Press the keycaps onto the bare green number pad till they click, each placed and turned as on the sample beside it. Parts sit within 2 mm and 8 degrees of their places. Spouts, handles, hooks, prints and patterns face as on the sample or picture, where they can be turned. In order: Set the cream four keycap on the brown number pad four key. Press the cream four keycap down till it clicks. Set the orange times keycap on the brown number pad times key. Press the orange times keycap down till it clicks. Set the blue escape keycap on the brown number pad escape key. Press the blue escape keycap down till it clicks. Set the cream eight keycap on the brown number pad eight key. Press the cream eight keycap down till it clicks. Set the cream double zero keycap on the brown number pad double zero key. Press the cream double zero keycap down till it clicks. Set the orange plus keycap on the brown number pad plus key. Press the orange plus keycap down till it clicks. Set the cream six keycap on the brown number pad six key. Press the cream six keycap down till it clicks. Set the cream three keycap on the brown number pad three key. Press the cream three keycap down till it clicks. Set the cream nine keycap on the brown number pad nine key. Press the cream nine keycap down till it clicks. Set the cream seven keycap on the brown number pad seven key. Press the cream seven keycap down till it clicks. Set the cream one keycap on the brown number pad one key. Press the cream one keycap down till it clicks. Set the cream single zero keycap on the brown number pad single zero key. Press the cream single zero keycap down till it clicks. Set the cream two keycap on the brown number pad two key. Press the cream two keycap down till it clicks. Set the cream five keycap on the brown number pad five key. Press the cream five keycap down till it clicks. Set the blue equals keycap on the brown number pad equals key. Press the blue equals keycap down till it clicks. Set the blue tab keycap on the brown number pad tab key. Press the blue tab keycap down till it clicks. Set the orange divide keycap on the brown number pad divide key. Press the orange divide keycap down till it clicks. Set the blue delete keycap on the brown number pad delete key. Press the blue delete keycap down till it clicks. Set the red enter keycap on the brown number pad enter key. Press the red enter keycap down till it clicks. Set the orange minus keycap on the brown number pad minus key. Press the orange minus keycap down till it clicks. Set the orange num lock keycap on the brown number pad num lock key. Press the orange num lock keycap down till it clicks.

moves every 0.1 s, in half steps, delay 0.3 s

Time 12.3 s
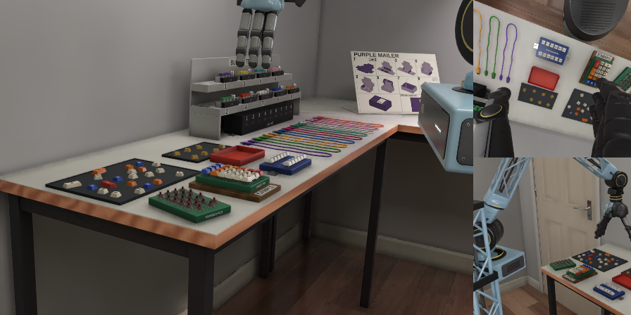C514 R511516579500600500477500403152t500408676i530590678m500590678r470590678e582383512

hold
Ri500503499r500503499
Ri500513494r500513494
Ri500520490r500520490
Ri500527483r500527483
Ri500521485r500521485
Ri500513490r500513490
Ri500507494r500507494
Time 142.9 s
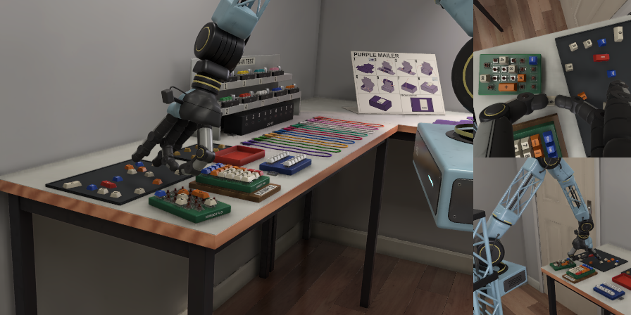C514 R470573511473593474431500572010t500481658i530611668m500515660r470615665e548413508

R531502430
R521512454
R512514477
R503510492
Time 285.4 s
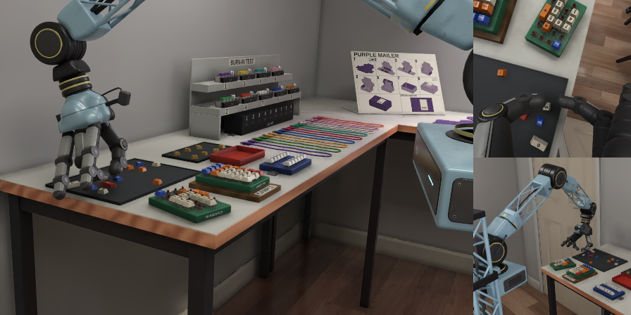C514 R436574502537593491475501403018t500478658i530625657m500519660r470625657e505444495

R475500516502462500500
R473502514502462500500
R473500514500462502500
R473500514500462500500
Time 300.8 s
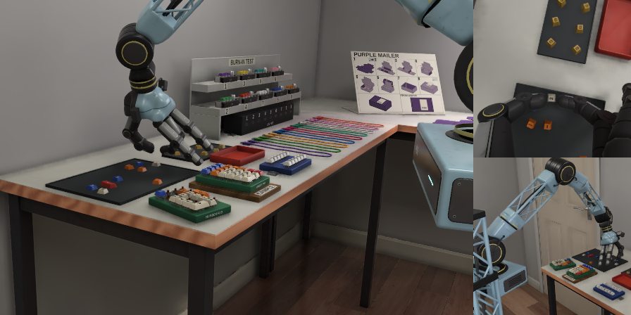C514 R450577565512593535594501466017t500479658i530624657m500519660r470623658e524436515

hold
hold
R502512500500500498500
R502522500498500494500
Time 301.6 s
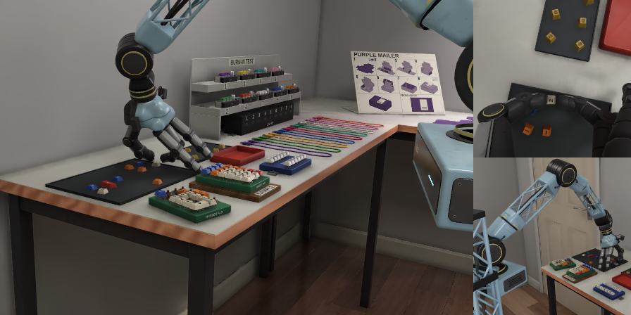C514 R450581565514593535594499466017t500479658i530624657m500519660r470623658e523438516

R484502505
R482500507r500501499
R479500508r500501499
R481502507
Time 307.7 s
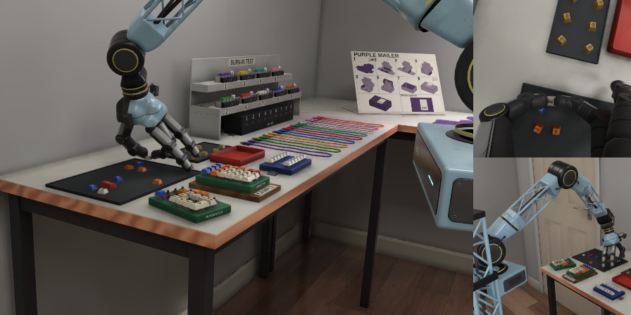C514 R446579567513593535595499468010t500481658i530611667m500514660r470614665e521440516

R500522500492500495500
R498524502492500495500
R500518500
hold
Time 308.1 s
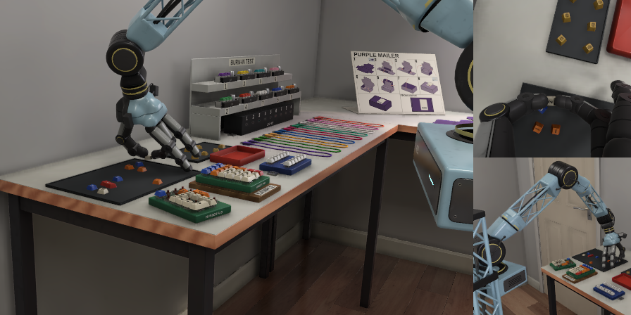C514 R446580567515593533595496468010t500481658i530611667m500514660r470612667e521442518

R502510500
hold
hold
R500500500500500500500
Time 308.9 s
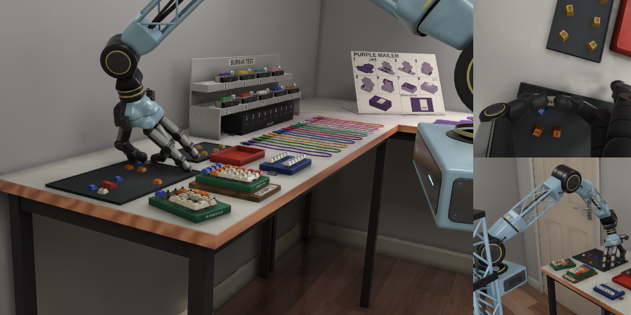C514 R445582567518594529595491469010t500481658i530611667m500514660r470613667e520445520

hold
R500500500500500500500
hold
hold
hold
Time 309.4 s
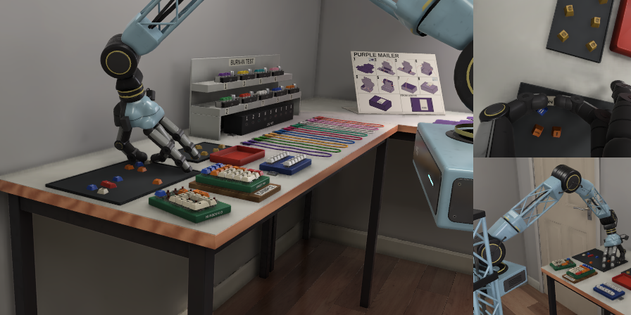C514 R445582567518594530595492469010t500481658i530611667m500514660r470612667e520445520

hold
Rm500499500r500499500
Rt500501500r500499500
Rt500499500m500501500r500500501
Rr500499501
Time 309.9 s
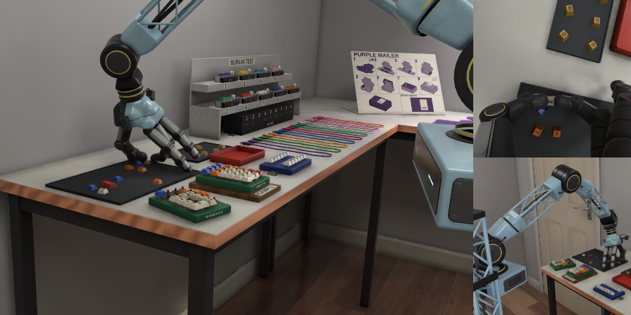C514 R445582567518594530595491469010t500481658i530611667m500514660r470612667e520445520

Rt500498500m500502500r500499501
Rt500498500m500502500r500500499
Rt500497500m500503500r500501499
Rt500498500
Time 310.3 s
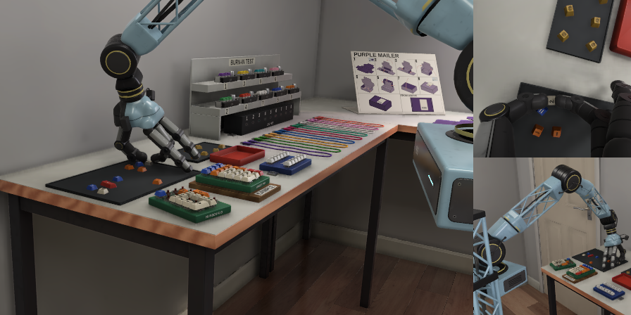C514 R445582567518594530595492469011t500481658i530611667m500515660r470614666e520445520

Rt500499500r500502498
hold
hold
R502500500502500504500r500502497
R502496502504502506500r500502497
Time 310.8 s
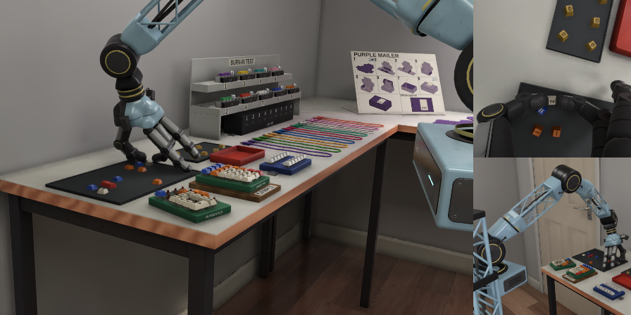C514 R445581567519594529595491469017t500478658i530611667m500518660r470611668e520445520

R502488502r500503496
R500482502502500504500r500503496
R500482500i500502499r500506494
R500488500i500507495m500501500r500507494
Ri500509493r500505497
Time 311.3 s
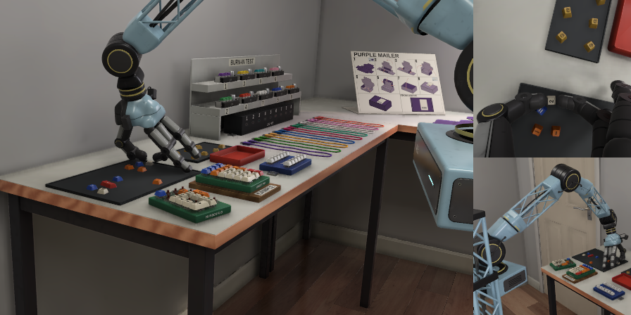C514 R446580567517594531595493468017t500478658i530611667m500518660r470612667e521443519

R500500500i500509493r500504498
Rt500501500i500507495r500504498
Rr500505496
Ri500501499
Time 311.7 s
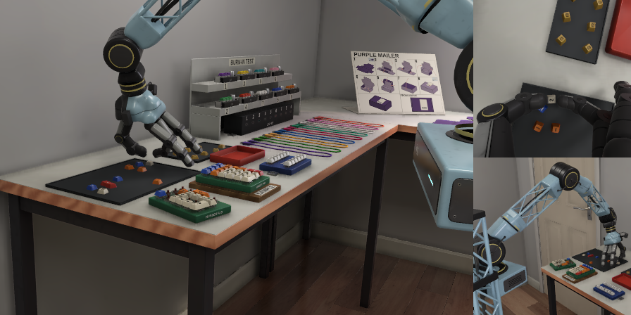C514 R445578567516594531595494468018t500478658i530617663m500519660r470618661e521442519

Ri500502498
Rr500503497
hold
hold
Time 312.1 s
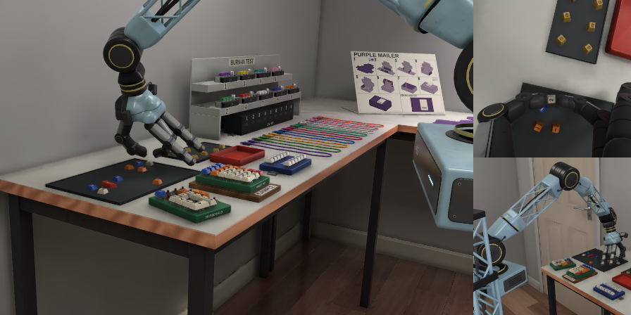C514 R446578567516594531595494468017t500478658i530622659m500519660r470623659e521442519

R500504500502498502500
R502510500504494504500
R502520498506490504500
R500526498506490506500
R500524498
R500514500r500502498
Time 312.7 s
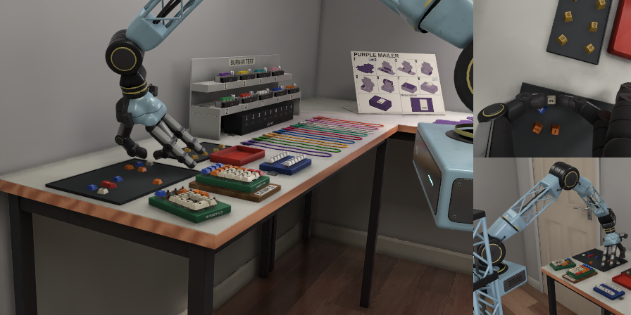C514 R446579567514593533596497471017t500479658i530623659m500519660r470622659e521441518

Rr500498501
Rr500499501
Rr500498501
hold
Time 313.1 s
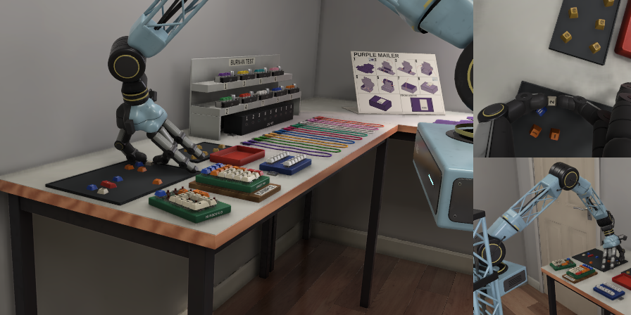C514 R445582567512593535597497474017t500479658i530623659m500519660r470624657e520442517

Rt500502501i500502498m500497500r500501499
Rt500504501m500495500
Rm500495500
Rt500504501m500495500
Rt500499500m500499499
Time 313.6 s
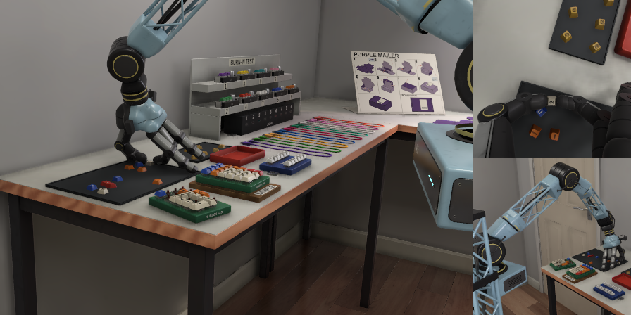C514 R446582567513593534596496474016t500479658i530623659m500519660r470623658e520442518

Rt500500499i500501499m500497498r500498502
Ri500498501r500496504
Rt500501499i500497502m500496498r500495505
R502510500r500494505
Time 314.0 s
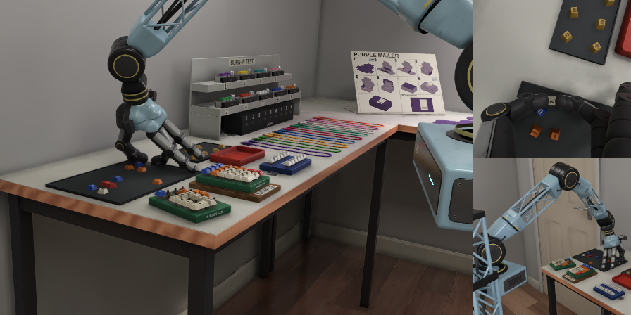C514 R445582567512593535597497474010t500482658i530622660m500515661r470624657e520442518

R502516500
R500522500i500503497r500494505
R500530500
R502536500
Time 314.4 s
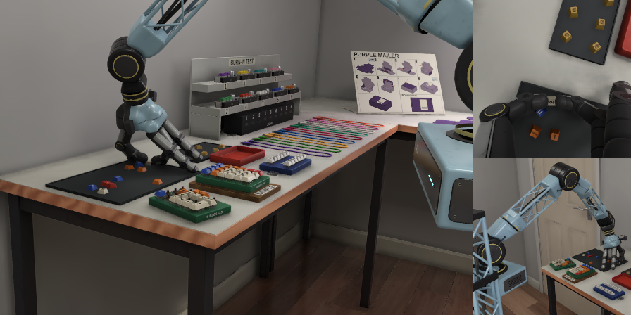C514 R446582567513593534596496474010t500481657i530614666m500515660r470624658e520442518

hold
R502534500
R502530500
R502526500
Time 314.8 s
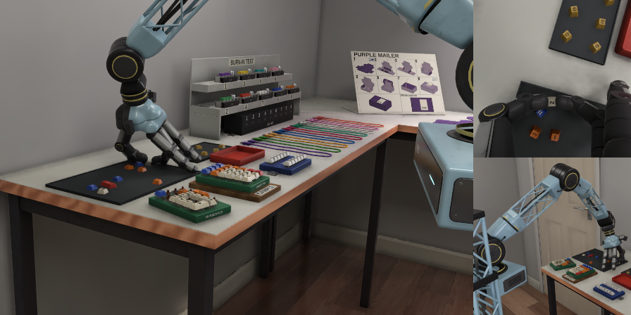C514 R446583567513593534596496474011t500481656i530612668m500516659r470624658e520443518

R502522500
R502520500
R502516500
R502514500
R502510500
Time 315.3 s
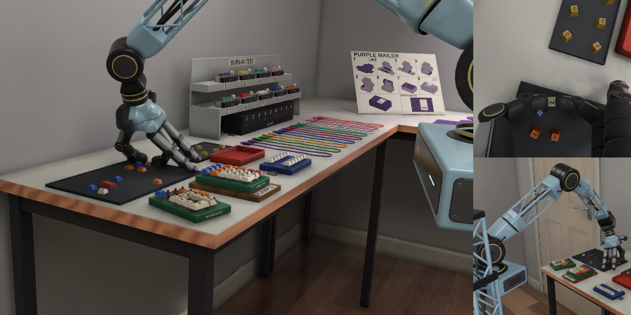C514 R446583567514593533596495474011t500481656i530612668m500516659r470624658e520443519

R500506500
R500504500
R500500500
R500496500
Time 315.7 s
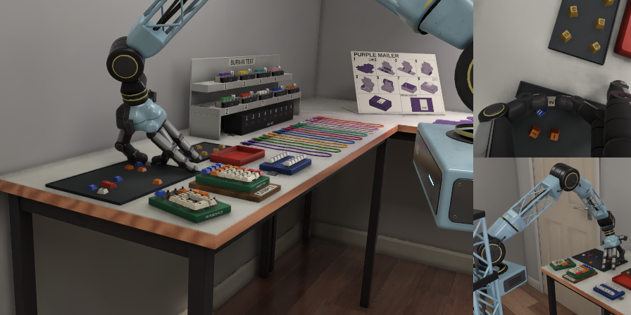C514 R446583567514593534596495474011t500481657i530612668m500515660r470623659e520443518

R500492502
R498488502
R498484502
R498484500
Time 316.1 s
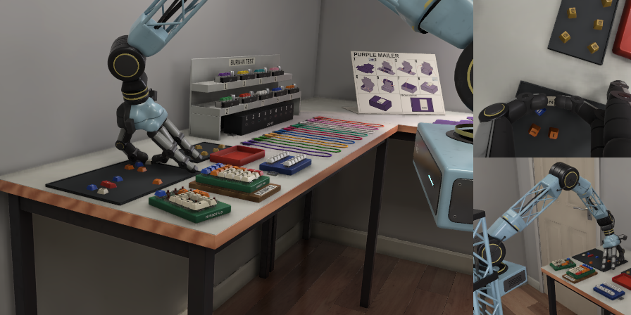C514 R446581567512593535596497474011t500481657i530612668m500514660r470620661e521441517

R500488500
hold
hold
R500478498
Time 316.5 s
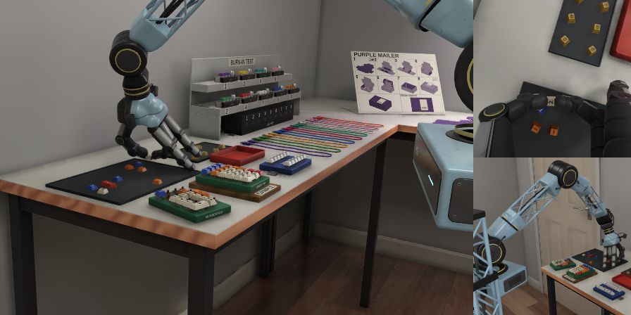C514 R446579567511593536597499474011t500481657i530612668m500514660r470615666e522439517

R502456494500502500500
R512438471500506500500t500503499i500505496m500497499r500503498
R524440444500510500500
R532460419500512500500
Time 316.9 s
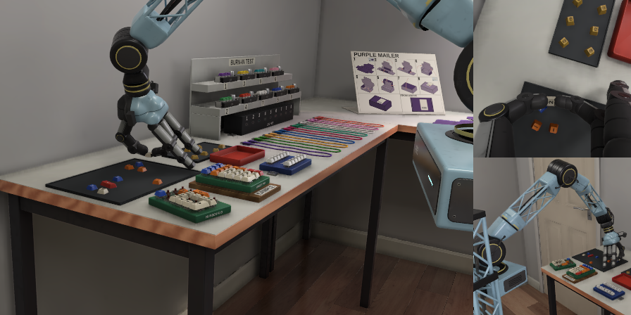C514 R446576567511593536597499474011t500481657i530612668m500514660r470614666e523438516

R539484407500514500500
R541502403500518498500
R543502401500518498500
R543502401500518500500
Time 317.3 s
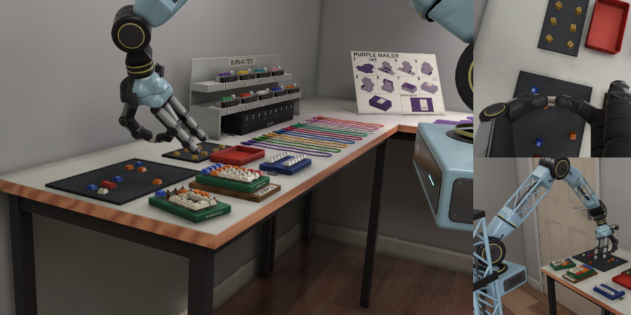C514 R451566554512593535595500467010t500481658i530612667m500515660r470617664e528428509

R543504401500518500500
R541504401500518498500i500504497r500499500
R541506401498516498500
R541504401498516500500r500498501
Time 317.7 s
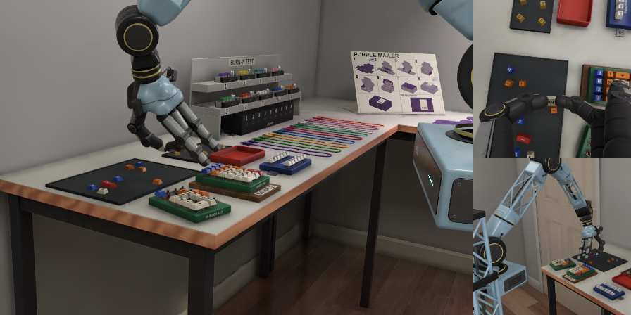C514 R460566534516593534590501456010t500481658i530612667m500515660r470617664e529421499

R543504401498518500500r500494504
R543502401500518498500
R543504401500518498500
R541504401500516500500
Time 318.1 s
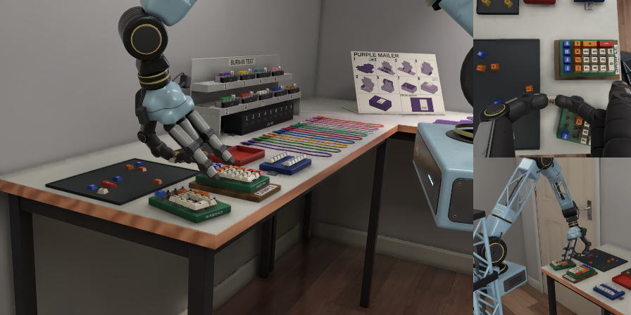C514 R469567511520593531583501444010t500481658i530613667m500515660r470614666e530415487

R539508405498516500500
R534520419498514498500
R525530438498512498500
R515532465
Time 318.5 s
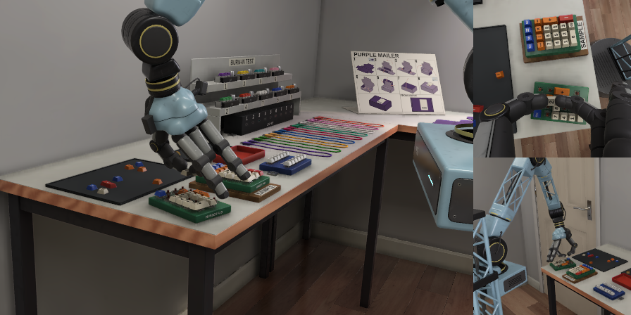C514 R478568491523593529576501435010t500481658i530613666m500515660r470610668e531412479

R507528485
R502516500
hold
R500500500500500500500
